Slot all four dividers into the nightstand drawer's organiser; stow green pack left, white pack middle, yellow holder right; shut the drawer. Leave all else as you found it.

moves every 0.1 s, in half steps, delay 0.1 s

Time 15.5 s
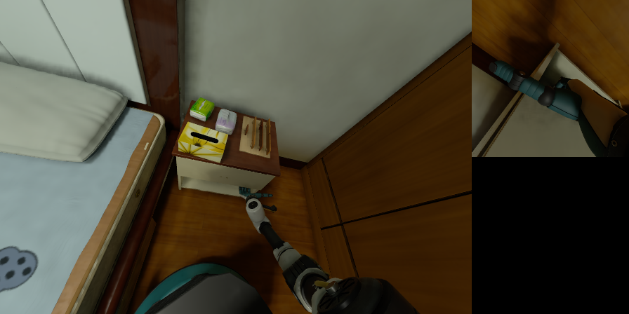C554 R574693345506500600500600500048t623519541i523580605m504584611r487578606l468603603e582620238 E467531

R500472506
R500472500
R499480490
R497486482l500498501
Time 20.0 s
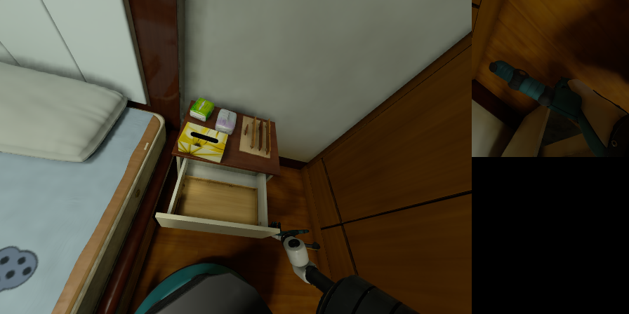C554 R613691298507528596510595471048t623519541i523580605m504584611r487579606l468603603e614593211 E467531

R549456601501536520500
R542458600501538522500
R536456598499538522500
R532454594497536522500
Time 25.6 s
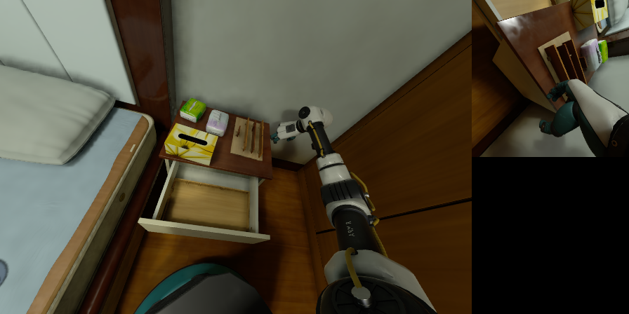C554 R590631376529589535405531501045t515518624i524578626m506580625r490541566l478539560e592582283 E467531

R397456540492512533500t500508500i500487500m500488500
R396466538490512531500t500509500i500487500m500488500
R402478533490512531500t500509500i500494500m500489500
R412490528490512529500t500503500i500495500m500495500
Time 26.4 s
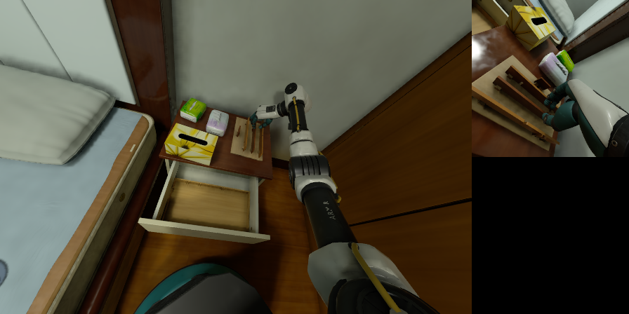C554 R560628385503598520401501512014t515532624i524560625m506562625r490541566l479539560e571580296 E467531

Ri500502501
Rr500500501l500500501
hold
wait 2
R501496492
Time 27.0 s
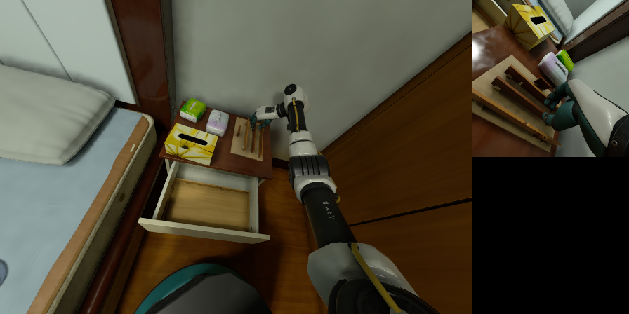C554 R559629385502598520401500512014t515532624i524562626m506561625r490540566l479539560e570580297 E467531

hold
hold
hold
R500510498
R502526498502500500500
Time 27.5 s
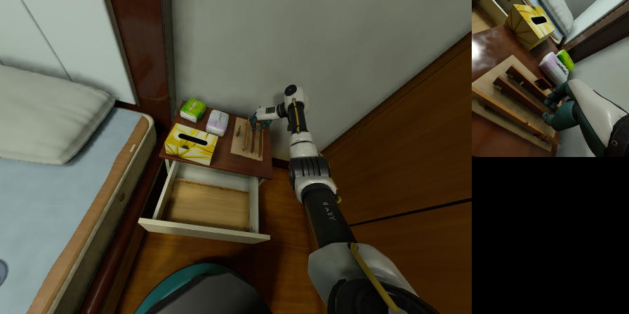C554 R560629384502598520401500512014t515532624i524561626m506561625r490540566l479539560e571580296 E467531

R500532498
R500526496
R498512496
hold
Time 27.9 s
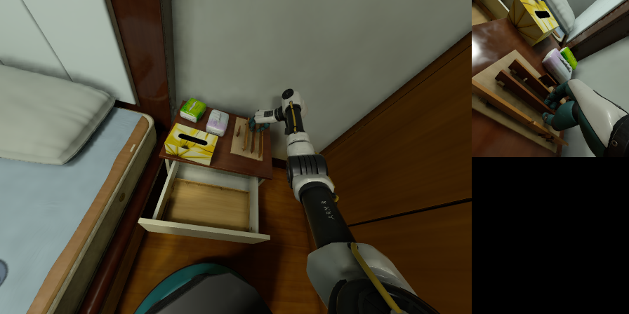C554 R560636385502598521401500512014t515532624i524561626m506561625r490540566l479539560e568580297 E467531

hold
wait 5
Rt500505500i500493500m500495500
hold
Rt500505500i500493499m500495500
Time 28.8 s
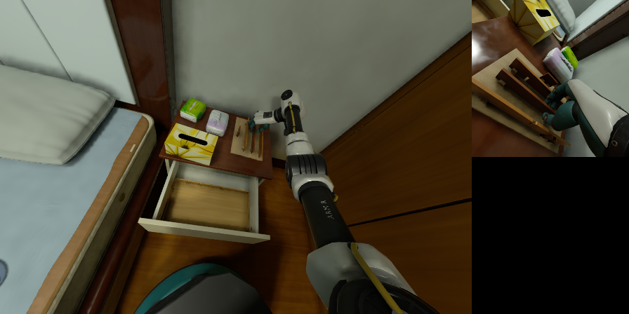C554 R560636385502598521401500512010t515534624i524559626m506559625r490540566l479539560e568580297 E467531

Rt500505500i500493499m500495500
Ri500498499m500495500
Rt500502499i499498499m500499499
Rt500507497i499497498m500499498r500500498l500500498
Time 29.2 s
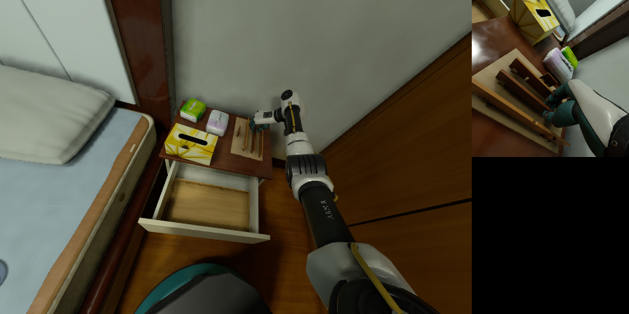C554 R560636385502598521401500512002t515537625i524554626m506554626r490540566l479539560e568580297 E467531

Rt501509496i499495498m500498497r500500497l501500497
R498488494m500497498
R498478494m500496499r500500497l501501497
R500468494t500507498r500500497
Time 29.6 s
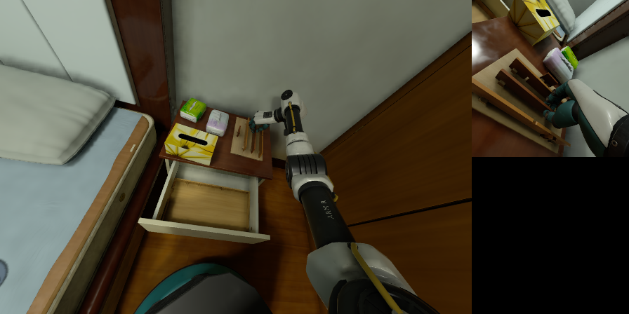C554 R560636385502598521401500512001t515538624i524554625m507555625r490540564l479539557e569580297 E467531

R500462494l500500498
R498454494r500500497l500500498
R498444494
R500448496t501508498r500501497l500501498
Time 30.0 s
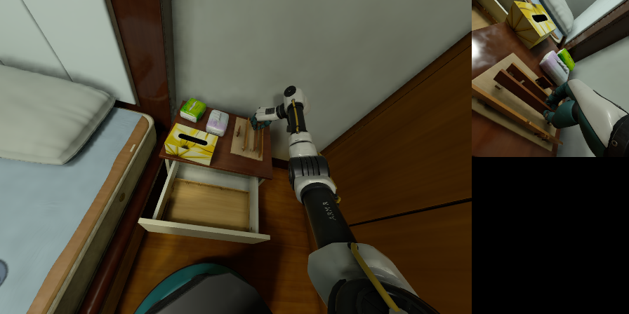C554 R560628385502598521401500512001t515538624i524554625m507554625r490540560l479540554e572580296 E467531

R500468496
Rm499496498r500501498l500501498
hold
Rr499501498l500501498
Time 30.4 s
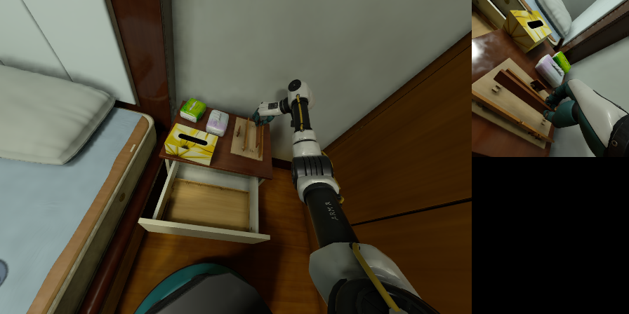C554 R560623385502598521401500512001t515538624i524554625m506554625r490541558l479541552e572580296 E467531

hold
hold
R493496462492494497500r500502499
R489496425483488491500
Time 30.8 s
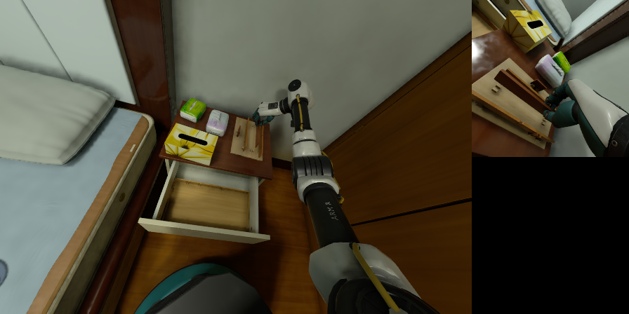C554 R560623383503598519401501511001t515538624i524554625m506554625r490542556l478542551e574581295 E467531

R484496397477484486500
R482496389477484484500
R480496387477484486500
R478498385479484485500
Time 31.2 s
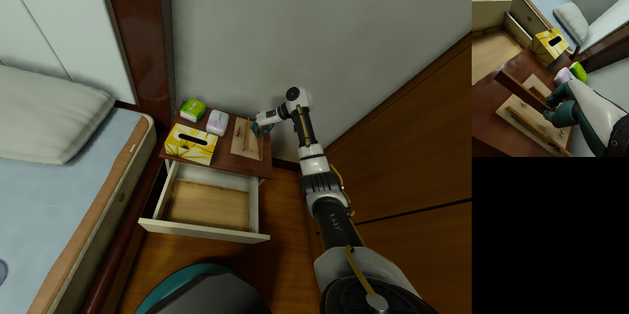C554 R558623365511599508401511501001t515538624i524554625m506554625r490543556l478542551e583586287 E467531

R472496384483482487500
R466496384487480487500
R460498389489478491500
R452502391491476493500
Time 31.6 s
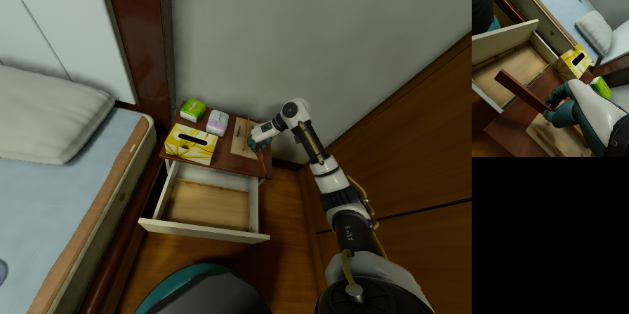C554 R553624339522598501404522484001t515538624i524554625m506554625r490543556l478542551e600583275 E467531

R448504393494474496500
R444508396496472500500
R443518400500474504500
R441530406503476508500
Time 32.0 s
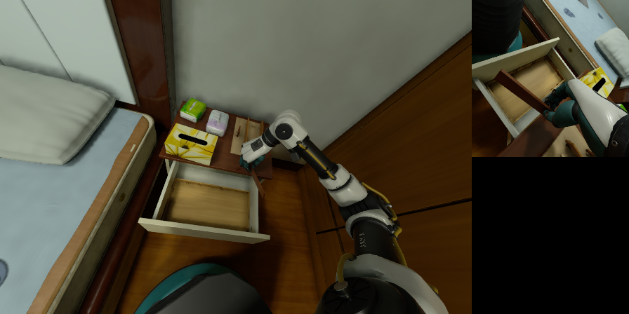C553 R545626321523597502408523468001t515538624i524554625m506554625r490543556l478542551e606579271 E467531

R446554424509484513500
R452576441513494517500
R463592465513510519500
R471592482513522519500
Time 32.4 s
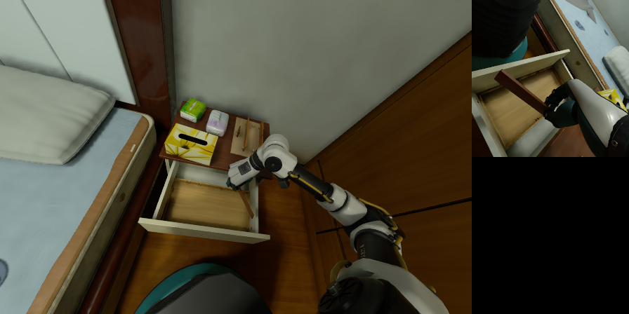C553 R534641306512599510408515464001t515538624i524554625m506554625r490543556l478542551e609587259 E467531

R479586493511532519500
R484574497509536517500
R488564497507536516500
R490558497505536514500
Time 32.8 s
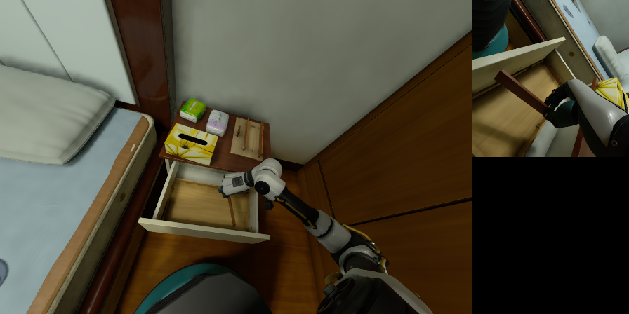C553 R530657305503599514401505486001t515538624i524554625m506554625r490543556l478542551e605599245 E467531

R494552494505534512500
R495546492503530510500
R497542492503520508500
R498538496502512504500
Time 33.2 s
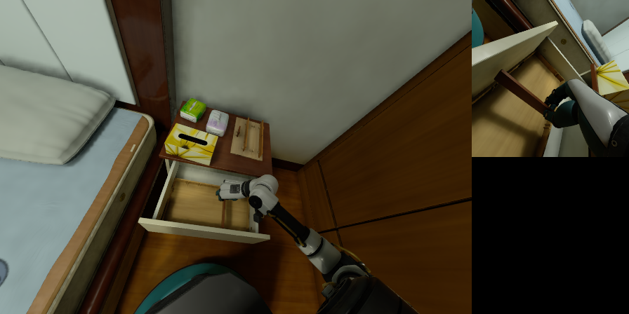C553 R529667304498599515400497507001t515538624i524554625m506554625r490543556l478542551e600606234 E467531

R498524498
R498508500
hold
hold
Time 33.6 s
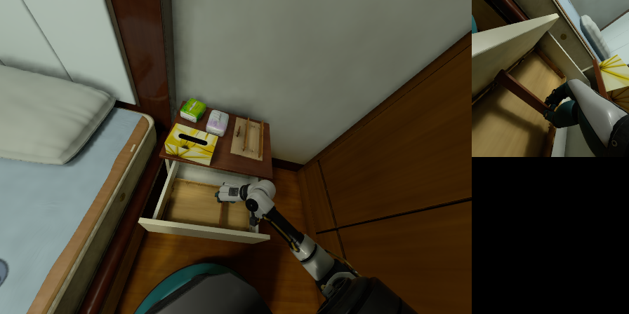C553 R529671304498599516400497509001t515538624i524554625m506554625r490543556l478542551e598609232 E467531

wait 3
R500496502
hold
R500498502
Rt502508498
hold
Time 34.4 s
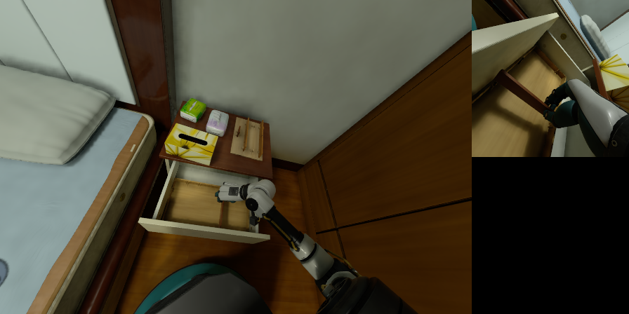C553 R529671305498599516400497509001t515538624i524554625m506554625r490543556l478542551e597609232 E467531

hold
R500504500
R500512500500500498500
R498516500
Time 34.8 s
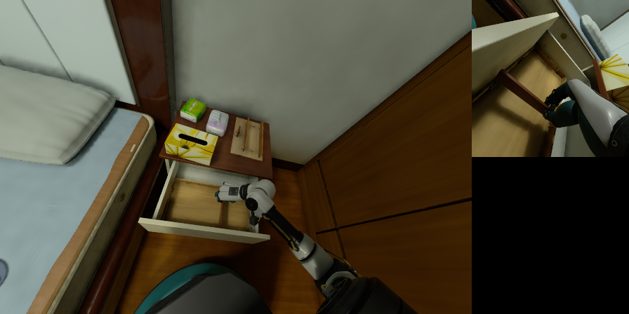C553 R529672305498599516400497509001t516538624i524554625m506554625r490543556l478542551e597609232 E467531

R500514500
R500508502
R500502504
R500500502
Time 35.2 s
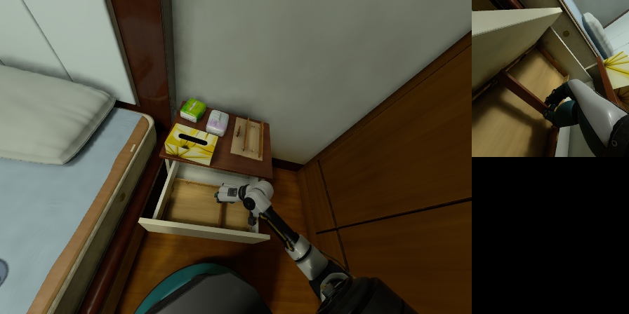C553 R529675305499599515400498509001t516538624i524554625m506554625r490543556l478542551e594611231 E467531

R500500500502500500500
R500502498506500500500
R500506496508500499500
R500510496
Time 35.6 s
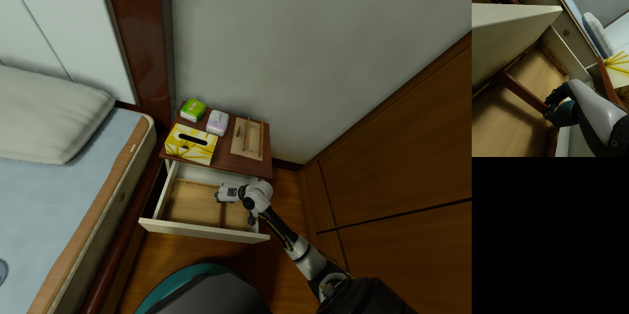C553 R529676306499598518400497509001t516538624i524554625m506554625r490543556l478542551e593612230 E467531

R500512496504500500500
R500514496
R500516498
R500516498
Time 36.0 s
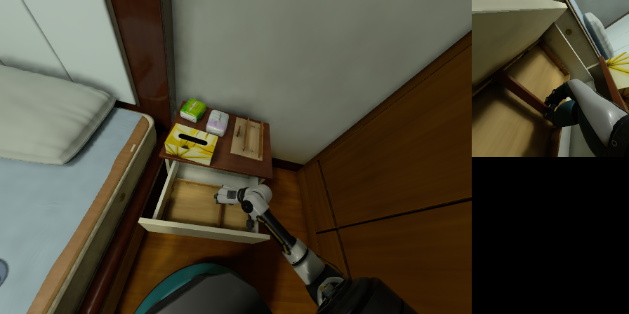C553 R529679305499598520400497508001t516538624i524554625m506554625r490543556l478542551e591614228 E467531

R500514498
R500508498
hold
hold
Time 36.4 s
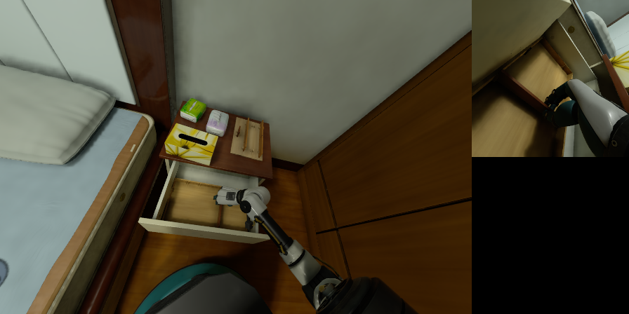C553 R529682305499598520400497509001t516538624i524554625m506554625r490543556l478542551e590615228 E467531

Rt500506498i499496499m500497499
Rt500502499i500499499m500499499
Rt500499500i500501500m500501500
Rt500497500i500503500m500503500
Rt500495500i500505500m500505500
Rt500494500i500506500m500506500r500498504l500499504
R498496500t500497500m500504500l500499503
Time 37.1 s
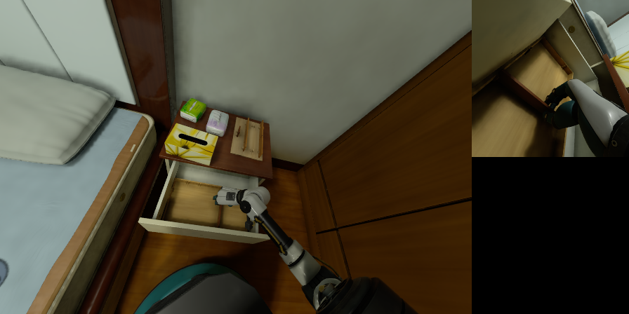C553 R529682305499598520400497509011t515533624i524559625m506559625r490543556l478541551e590615228 E467531

Ri499502500r500498507l501498506
R500492500l500500503
R500472500r500500503l500500503
R500450500r500500502l500500502
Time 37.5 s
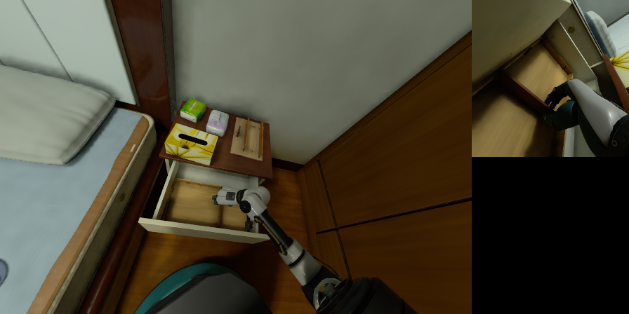C553 R529681305499598520400497509014t515532624i523561625m506561625r490541563l478540557e591614228 E467531

R500436498r500500502
R500438498r500500502
R500458498r500500502l501500501
hold
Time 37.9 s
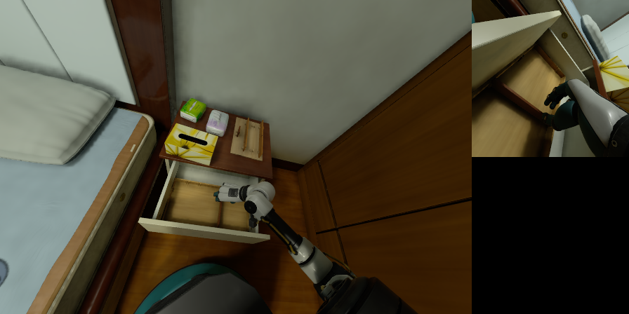C553 R529670305499598520400497509014t515532624i523561625m506561625r490541565l478540558e598609231 E467531

Rr500499501
R498496500l500499501
hold
R502484504496504498500
R511466509486512495500
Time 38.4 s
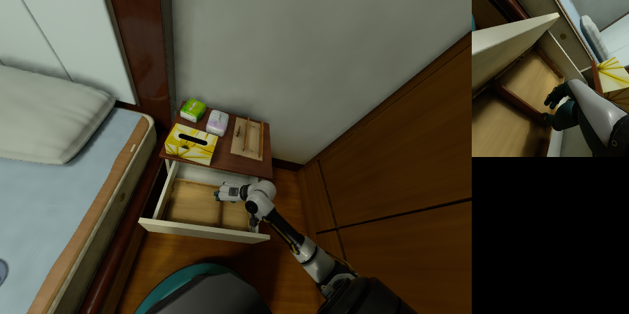C553 R529670305499598520400497509014t515532624i523561625m506561625r490540566l479539559e598609231 E467531

R517448517477518492500
R521440519473524490500
R521436519473526488500
R521436519475530486500
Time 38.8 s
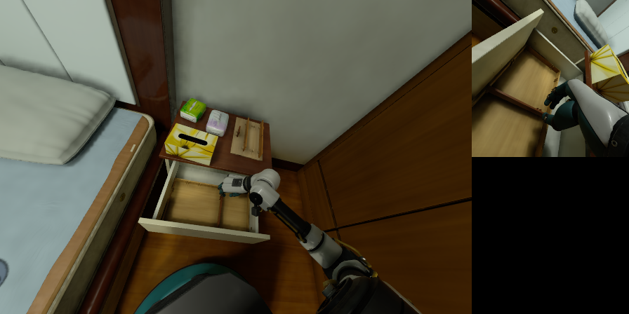C553 R533660308507600504403506522014t515532624i523561625m506561625r490540566l478539560e602604239 E467531

R522438521477530486500
R522442521479532485500
R522444522483534487500
R520448525487536487500
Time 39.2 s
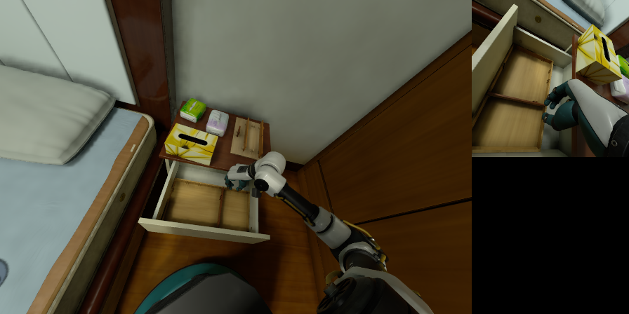C553 R538648313517597485412522542014t515532624i523561625m506561625r490540566l478539560e606594252 E467531

R522452526489538487500
R520458531491538489500
R522462532493538488500
R523466534495538490500
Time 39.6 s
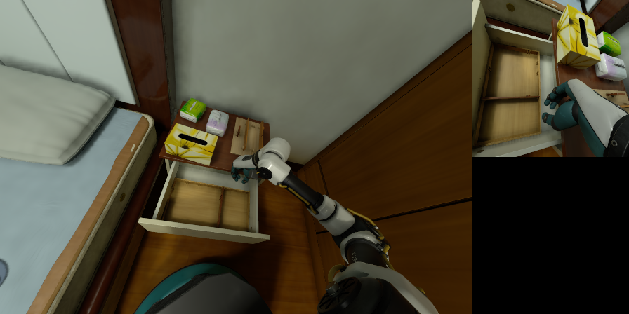C553 R541640318520595476426531559014t515532624i523561625m506561625r490540566l478539560e606591257 E467531

R523468534499540490500
R523474536503540490500
R523478536505538490500
R521482537505538492500
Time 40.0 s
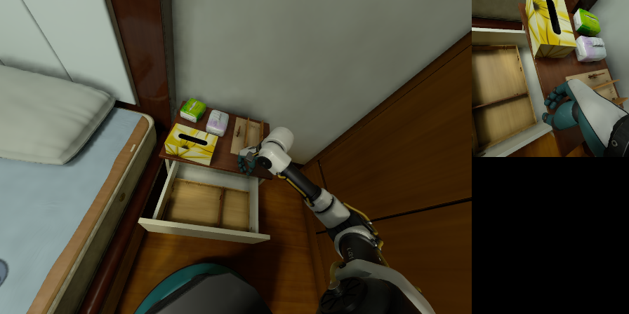C553 R546635326519594470450535579014t515532624i523561625m506561625r490540566l478539560e602593262 E467531

R521482537505538492500
R521484539507538491500
R521486539509538491500
R521488537511538491500
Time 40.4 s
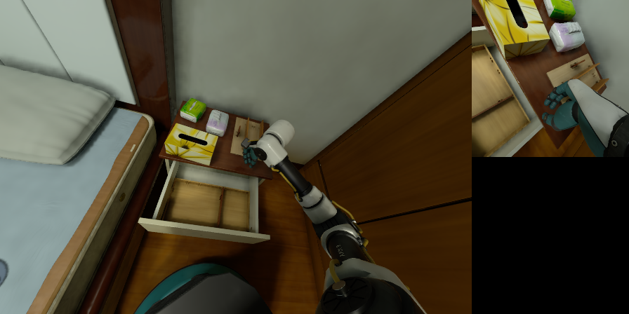C553 R549632335515594470475533591014t515532624i523561625m506561625r490540566l478539560e595599264 E467531

R519488535511538491500
R519488537511538491500
R517488537512538493500
R517488535512538493500
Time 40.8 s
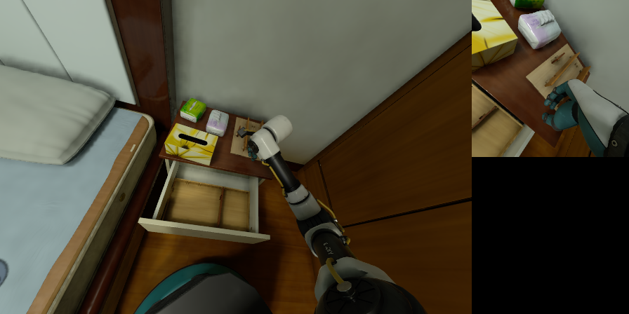C553 R552631342512596473498527596014t515532624i523561625m506561625r490540566l478539560e588604266 E467531

R516488531514536493500
R516490531514536493500
R516490529514538493500
R514490529512538493500
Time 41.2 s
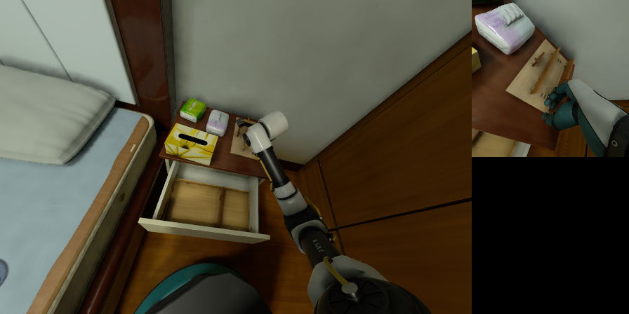C553 R555629350509597480528517595014t515532624i523561625m506561625r490540566l478539560e576608269 E467531

R514488527514538495500
R516490527514538495500
R518490525514538495500
R516490525514538497500
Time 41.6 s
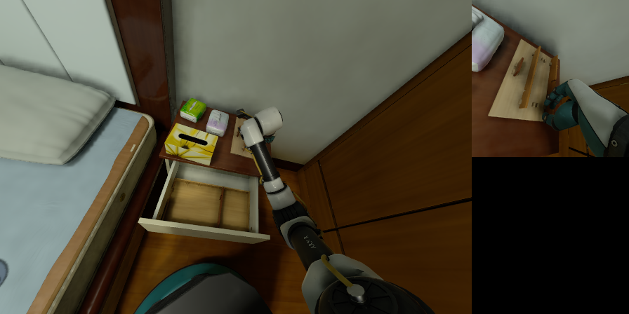C553 R558628356507599486552508585014t515532624i523561625m506561625r490540566l478539560e568610272 E467531

R516490523516538499500
R516492521518536499500
R516492521518536499500
R518492521518536501500
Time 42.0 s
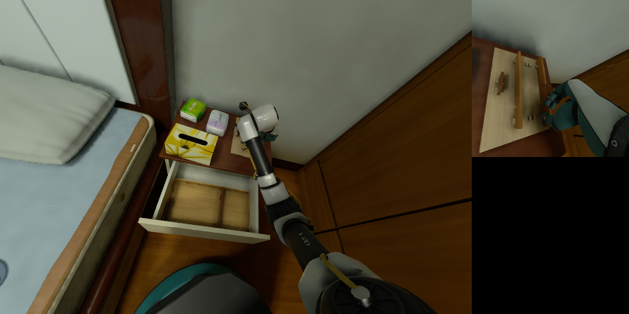C553 R560627361505600495570501571014t515532624i523561625m506561625r490540566l478539560e565609274 E467531

R515490519518536503500
R515492517518536503500
R513494515518536503500
R511494513520534503500
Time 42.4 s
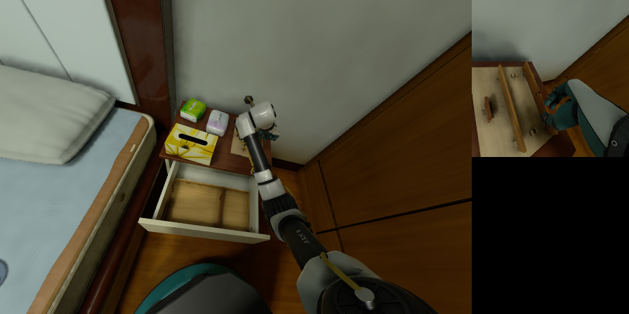C553 R564626366502600507587495548014t515532624i523561625m506561625r490540566l478539560e561608277 E467531

R511494511520534505500
R511494511520534505500
R511494509521534507500
R509496507521534507500
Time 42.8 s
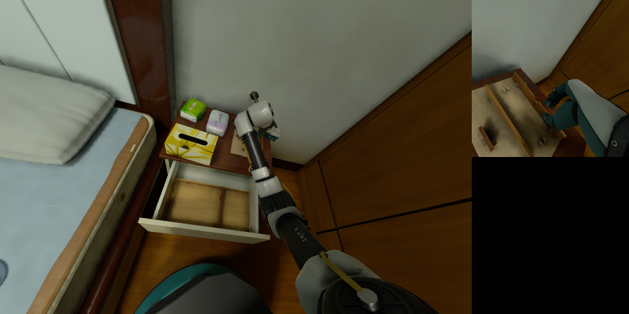C553 R565626369501598519596493529014t515532624i523561625m506561625r490540566l478539560e559608278 E467531

R508496505521534507500
R508496505520534505500
R508494505522534504500
R508494503520532505500
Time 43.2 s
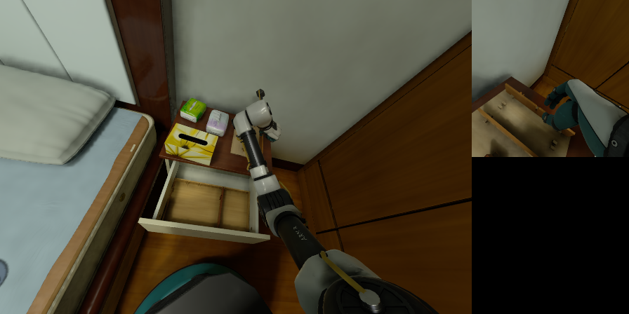C553 R567626371502595532600496504014t515532624i523561625m506561625r490540566l478539560e557607279 E467531

R506502502516526505500
R504516502512516503500
R502522500508508501500
hold
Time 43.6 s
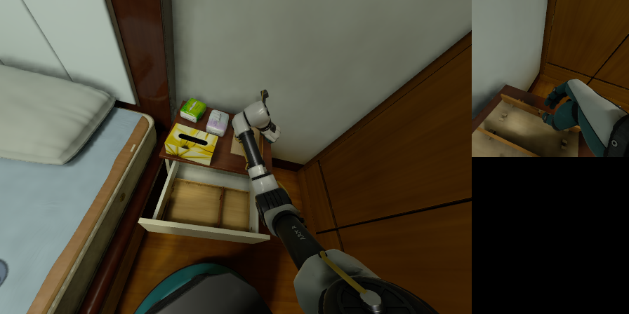C553 R568628373505591542599500489014t515532624i523561625m506561625r490540566l478539560e556607280 E467531

hold
hold
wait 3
R498514500
R496530502498502500500
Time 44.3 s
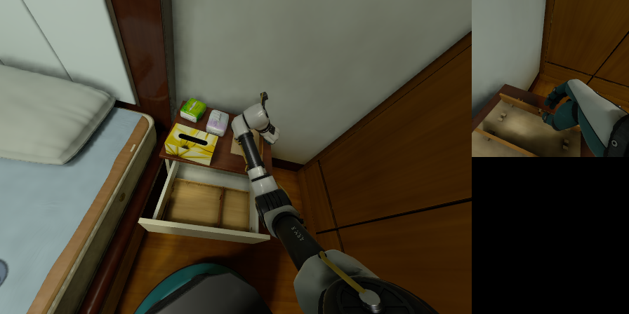C553 R569629373505591542599500488014t515532624i523561625m506561625r490540566l478539560e556608279 E467531

R498534500
R498524500
R500512498
R500502498
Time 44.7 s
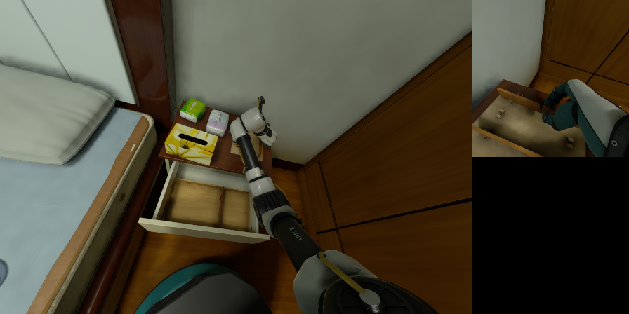C554 R568636373505591541599500487014t515532624i523561625m506561625r490540566l478539560e554608278 E467531

hold
hold
Rt500505500i500495500m500495500
hold
Rt500505500i500495500m500495500
